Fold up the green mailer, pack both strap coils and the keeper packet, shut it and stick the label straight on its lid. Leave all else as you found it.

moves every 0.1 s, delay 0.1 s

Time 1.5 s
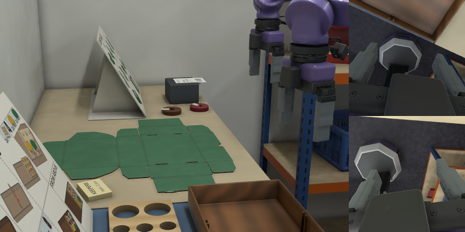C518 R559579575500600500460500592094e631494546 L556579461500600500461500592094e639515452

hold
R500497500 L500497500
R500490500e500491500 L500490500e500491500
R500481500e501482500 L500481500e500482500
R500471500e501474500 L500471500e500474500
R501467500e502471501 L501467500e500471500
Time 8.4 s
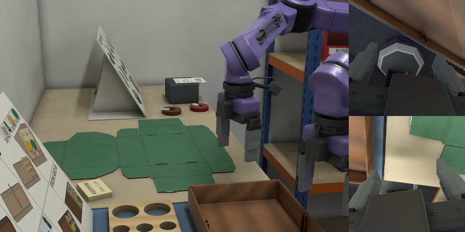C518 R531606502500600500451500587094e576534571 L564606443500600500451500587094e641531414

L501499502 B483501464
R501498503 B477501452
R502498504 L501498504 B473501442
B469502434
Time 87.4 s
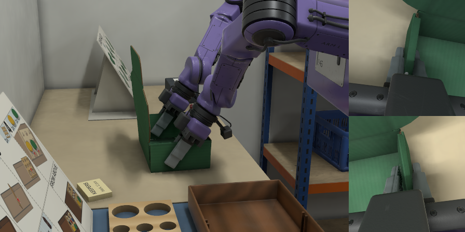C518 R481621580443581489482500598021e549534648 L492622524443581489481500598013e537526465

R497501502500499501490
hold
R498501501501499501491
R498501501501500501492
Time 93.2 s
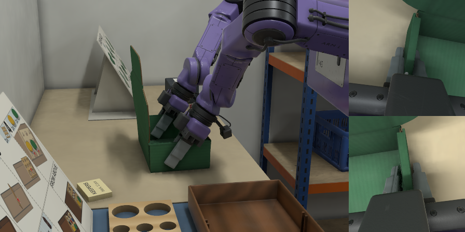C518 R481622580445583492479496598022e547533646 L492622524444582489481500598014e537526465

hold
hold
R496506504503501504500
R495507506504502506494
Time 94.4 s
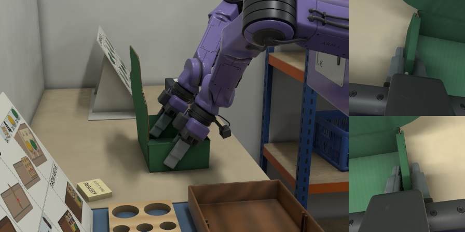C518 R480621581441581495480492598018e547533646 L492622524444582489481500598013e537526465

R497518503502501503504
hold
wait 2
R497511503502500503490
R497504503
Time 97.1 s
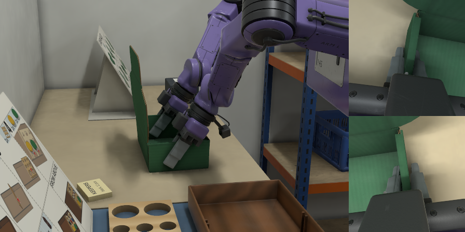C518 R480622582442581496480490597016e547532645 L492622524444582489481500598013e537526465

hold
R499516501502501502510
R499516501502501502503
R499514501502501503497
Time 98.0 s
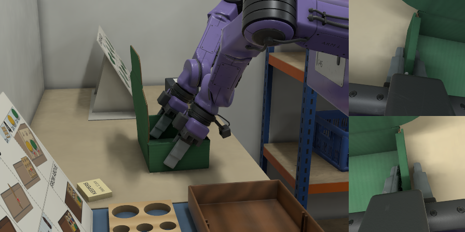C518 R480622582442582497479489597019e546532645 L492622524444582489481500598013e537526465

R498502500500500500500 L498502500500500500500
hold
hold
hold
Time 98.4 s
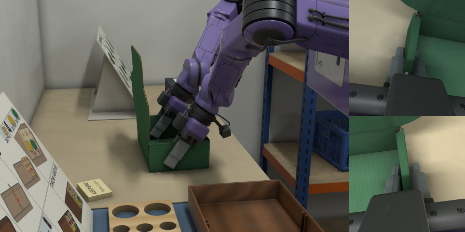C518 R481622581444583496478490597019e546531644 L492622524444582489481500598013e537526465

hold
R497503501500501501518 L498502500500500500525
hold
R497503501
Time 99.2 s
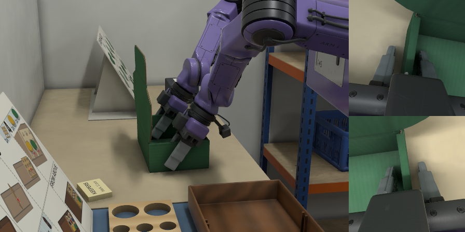C518 R480622581443582496479490597037e546531645 L492622524445583489481500598038e537526465

R501487499491503492500 L500486500501500493500
R506476501496503481500e506479500 L505475501503500481500e506489484
R511465502502502471500e501473491 L510464502505500471500e508489478
R518458502506501462500e495473483 L516457503508500462500e507493478
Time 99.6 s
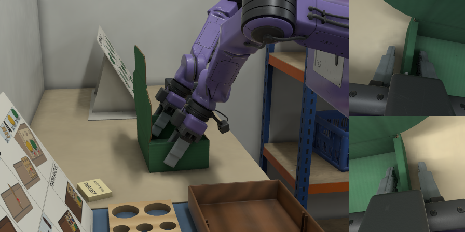C518 R480619582449585492481498598037e548529646 L492619524450586490480500598038e538524463

R523452502507501456500e490475476 L521453504509500456500e505498483
R524457517506499461500 L526458491509500461500e508498475
R520470543503499473540 L529470467507501473500e516497459
R515483569501499485540 L531483442504509487500e528499438
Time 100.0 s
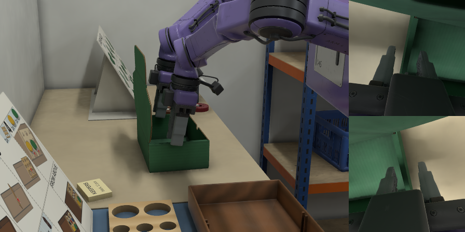C518 R486606584486599500483498598037e547521641 L497606524488599496480501598038e540522457

R512492586500499494540 L532491426503521497539e540505424
R511496593500500497522 L518496426502532503500e542514427
R510498595 L493498434503539505500e535521443
R509499595 L463500452502543507500e517524469
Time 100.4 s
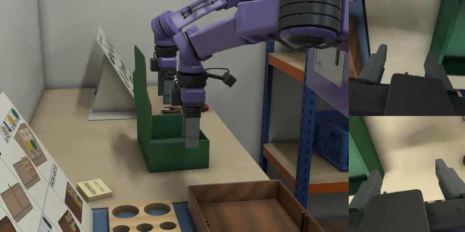C518 R490602607498600500481500598092e557524653 L506601506497600502496498600077e550523436

R508501596 L438501471502544507500e497524495
R507511590 L423501487502545507500e481524515
R507527579 L416501496503544507500e472526528
R506531558 L414501500503544508500e467528538
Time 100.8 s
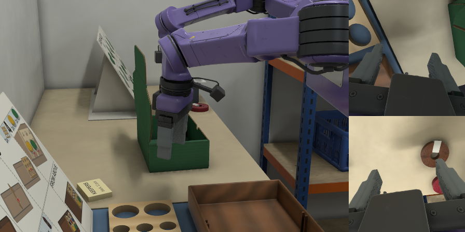C518 R492602635498600499482500598092e570530664 L492601494493599508541496591077e553530430

R504524534 L412501501503544508500e467529548
L418510501503539508500
R501504505 L428524501503530506500
L449528501502519505500
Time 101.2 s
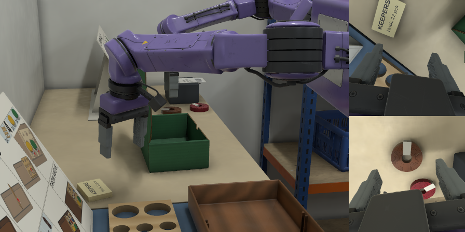C518 R493609649499600500482500598092e574534666 L465601494491598515578497562077e542539444

L470522501
hold
hold
hold
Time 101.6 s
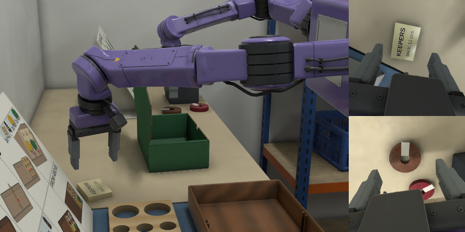C518 R493610650499600500482500598092e574534666 L452608494491598519588499548077e537546458

hold
R500503500
R501518498500499500500
R502535496
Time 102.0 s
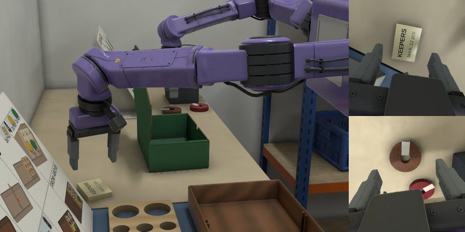C518 R494610650499600500482500598092e574534666 L452608494490598518588500548077e537546458

R503543496
R501541498
R500530499
R500519500
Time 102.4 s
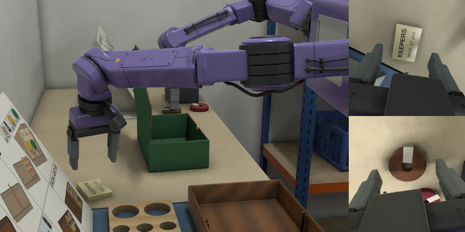C518 R494621649499600500481500598092e571536665 L452608494490598518587500549077e537546458

hold
R501503500500500500460
R501501500500500500460
R500500500500500500460
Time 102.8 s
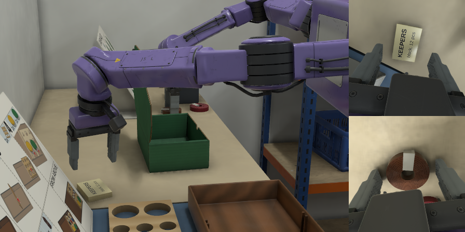C518 R494626649499600500481500598078e570537664 L452608494490598518587500549077e537546458

R500500500500500500490
R500499500500500500490
R500490500500500500490
R500476500
R501453498
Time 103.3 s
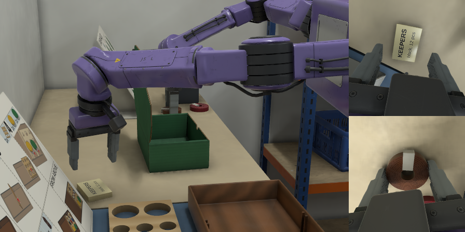C518 R494625649499600500481500598067e570536665 L452608494490598518587500549077e537546458

R501435493e514490505
R501435474e509487502
R502446452e495484495
R502466430e483479488
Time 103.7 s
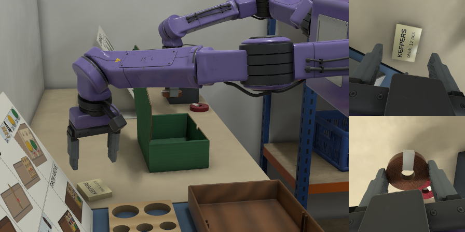C518 R494607645498600500481500598067e574534666 L452608494490598518587500549077e537546458

R502482417e473478482
R502493411e466478476
R502498409e462477470
R503500408e459478464
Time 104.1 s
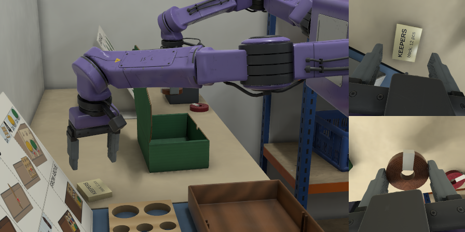C518 R494601621499600501481499598067e568527662 L452608494490598518587500549077e537546458

R503500408e457480458
R503501407e457482453
R502500407e458484448
R502501407e460487443
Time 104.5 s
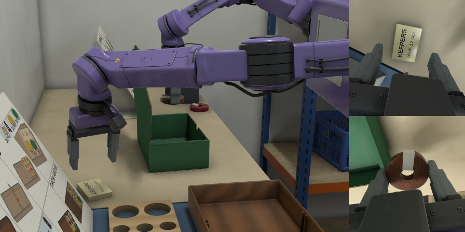C518 R495601593499600501481499598067e555520650 L452608494490598518587500549077e537546458

R502500407e462490438
R503501407e466494434
R503503409e470498432
R502518419e473508436
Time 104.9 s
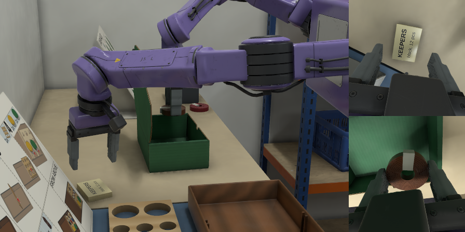C518 R496601565499600501481499598067e542517631 L452608494490598518587500549077e537546458

R502530433e477516444
R501530456
R501520476
hold
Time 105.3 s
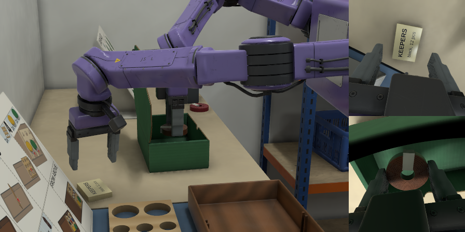C518 R496608545500600501481499598067e535520612 L452609494490598518587500549077e537546458

hold
hold
hold
R499519500
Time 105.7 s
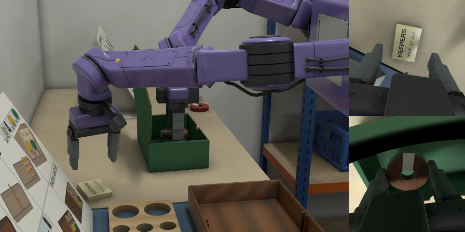C518 R496609543499600500481500598067e534521611 L452608494490598518587500549077e537546458

R499537501500499499500
R499545501e492526494
R499539500
R500527500
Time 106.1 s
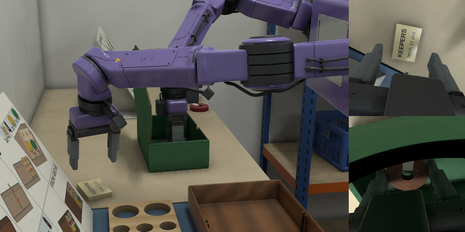C518 R496619544500600501480500598067e532525609 L452608494490598518587500549077e537546458

R500516500
hold
R500503500499500500514
hold
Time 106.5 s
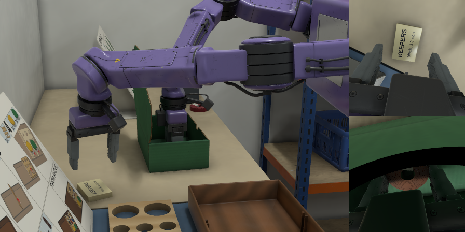C518 R496625544500600500480500598067e531529608 L452608494490598518587500549077e537546458

hold
hold
R500498500
R500486500
R500469501
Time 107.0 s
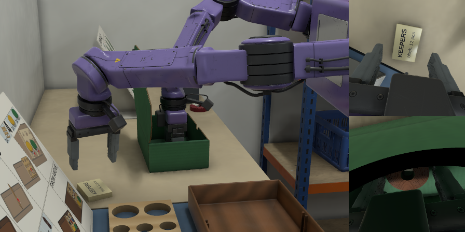C518 R496625544500600500480500598081e531530608 L452608494490598518587500549077e537546458

R501448503e509472511
R502434509e513466517
R506440530501501499500e518469534
R509455553501502497511e522476549
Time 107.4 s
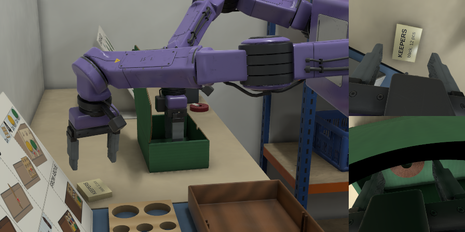C518 R496612544500600499480501598081e534522611 L452609494490598518587500549077e537546458

R512475573501504494500e525487560
R513488583501505491500e528496563
R514496587501506489500e530503561
R515499588501506489500e533507558
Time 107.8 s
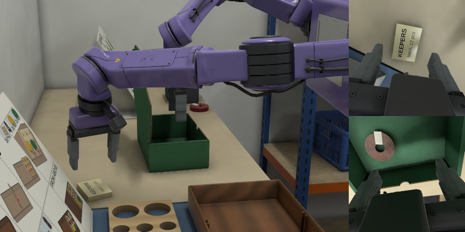C518 R499601563504600500483501599092e541516628 L452608494490598518587500549077e537546458

R516500588501506489500e535509554
R516501588501506489500e536512550
R516501588501507488500e536513544
R515501588502507488500e536513539
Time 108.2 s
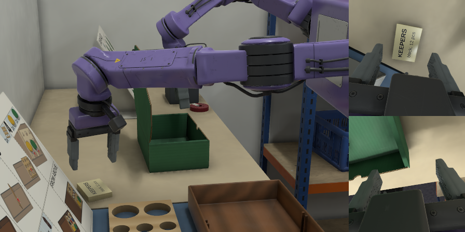C518 R503600589515599500489502599092e551519645 L452608494490598518587500549077e537546458

R515501589502507488500e535514534
R515501589502506489500e533515530
R516501589502506489500e531515526
R516501589501506489500e527515521
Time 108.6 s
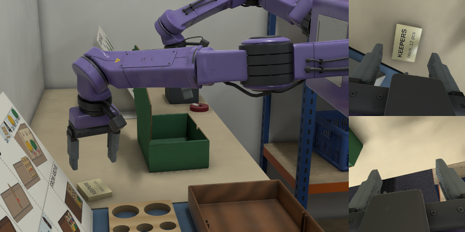C518 R507601616526597499497502600092e563523657 L452608494490598518587500549077e537546458

R515501589501506489500e522513516
R515504587501506489500e517513512
R514515579e510514509
R512527567502503495500e506517507
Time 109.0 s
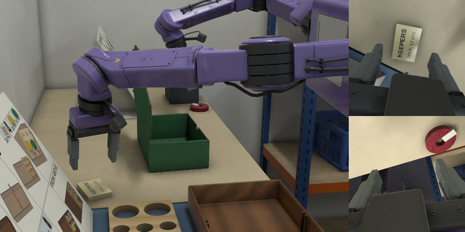C518 R512601643536593497504502600092e570528663 L452608494490598518587500549077e537546458

R509526546
R505518526
hold
hold
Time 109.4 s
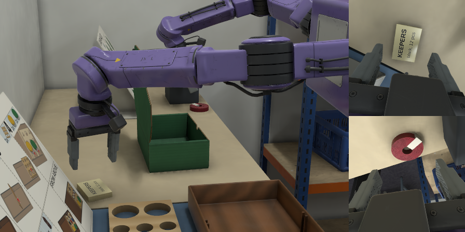C518 R514608660540592497506501600092e572532665 L452608494490598518587500549077e537546458

hold
hold
R509520497
R516537495
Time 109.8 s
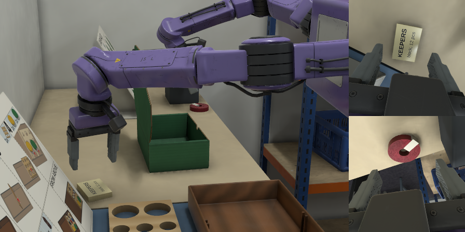C518 R515608661540592498506500600092e572532665 L452608494490598518587500549077e537546458

R519547495
R516542497
R510530498
R505518499
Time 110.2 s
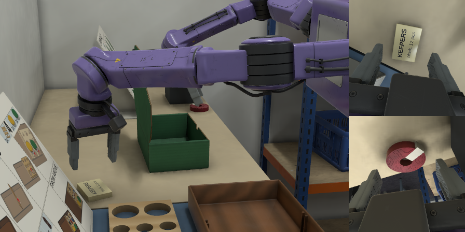C518 R519620660541591498506500600092e573535666 L452608494490598518587500549077e537546458

hold
R501503500500500500460
R501501500500500500460
R500500500500500500460
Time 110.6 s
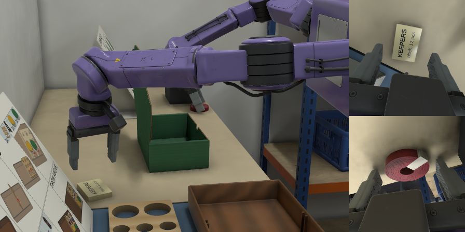C518 R520624659540591498506500600091e573536666 L452608494490598518587500549077e537546458

R500500500500500500490
R500498500500500500490
R500490500500500500490
R500476499500499500500
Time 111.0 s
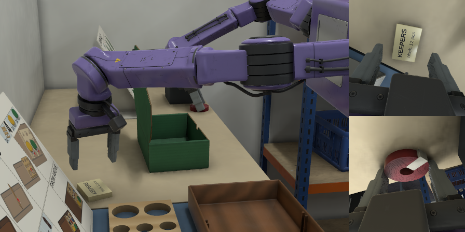C518 R521624659540591498506500600068e573536666 L452608494490598518587500549077e537546458

R500452498500496500500e517495506
R498433492500491500500
R492434472500477500500
R485447450500462499500
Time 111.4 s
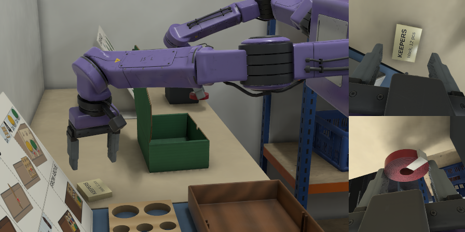C518 R520610658540592499501500600068e577535668 L452608494490598518587500549077e537546458

R478467429501450499500e462471477
R474483416501444499500e451474469
R473494410500443499500e447480463
R473499408499442500500e445485457
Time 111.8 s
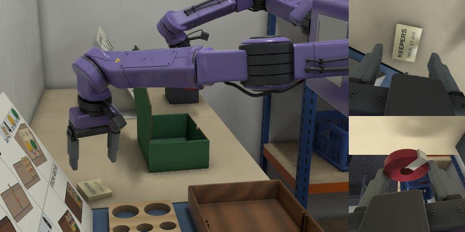C518 R513600638536591520452499588068e569527662 L452609494490598518587500549077e537546458

R473500407499442500500e447490453
R472501407499441500500e450494450
R472500407499441500500e454499448
R472501406499443500500e458503446
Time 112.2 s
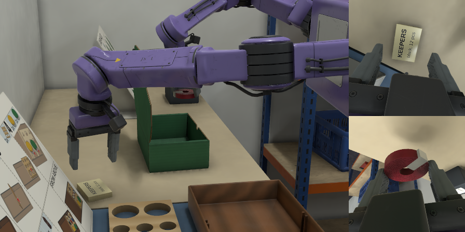C518 R505599610518591538410500544068e552523648 L452608494490598518587500549077e537546458

R472500406499452500500e461506441
R472503408499464501500e464510437
R475517418498478501500
R480531432498488501500
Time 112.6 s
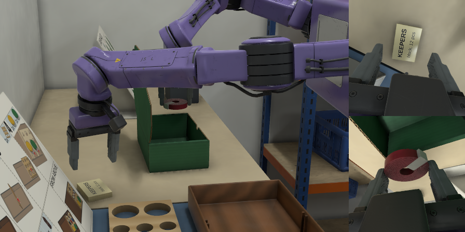C518 R496600582499591542400500496068e539524630 L452608494490598518587500549077e537546458

R487531455
hold
R497509491
hold
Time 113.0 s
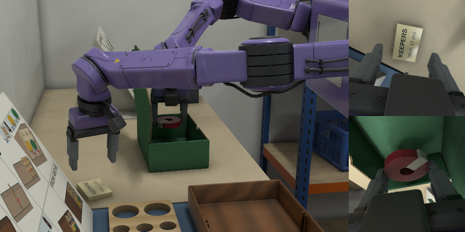C518 R492608567495591541401500488068e533529615 L452609494490598518587500549077e537546458

hold
hold
R498519500 L500521502
R497537500501500500500e495524494 L499539504
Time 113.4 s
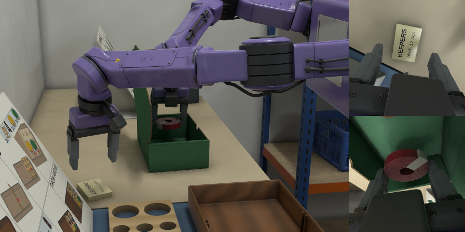C518 R492608567495592540401500488068e532530615 L452608494490598518587500549077e537546458

R498545500e494529492 L499549505
R498540500e496526495 L498545505
R499528500 L498531503
R501517500 L500519502
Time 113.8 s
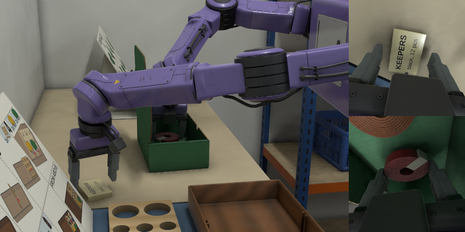C518 R491621567495591541401500488068e531537613 L451622495490598518587500548077e536552462

hold
R501503500500500500513 L501504500500501500460
R500501500 L500501500500500500460
L500500500500500500460
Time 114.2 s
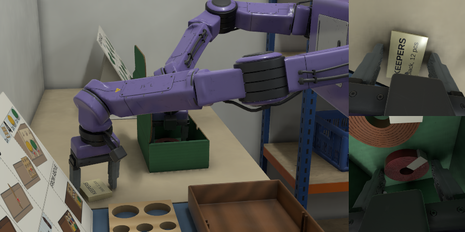C518 R491624567495591541401500488081e531539612 L451625496490598518588500548060e536554464

L500500500500500500490
R500497500 L500498500500500500490
R500485500 L500489500500500500490
R500471501 L500476501
R502461502e504477508 L501453500
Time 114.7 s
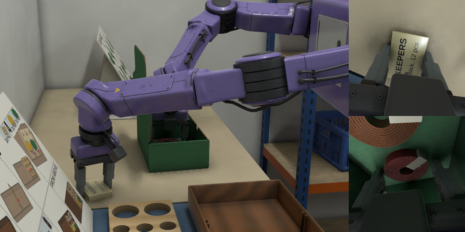C518 R491623567495591541401500488081e531539612 L451625496490598518588500548053e536554464

R503458503499501500500e505476510 L506436500e503470478
R505460503498508501500e506478511 L522436499
R504462505496515503500 L542447498
R504465510493529505500 L562466497
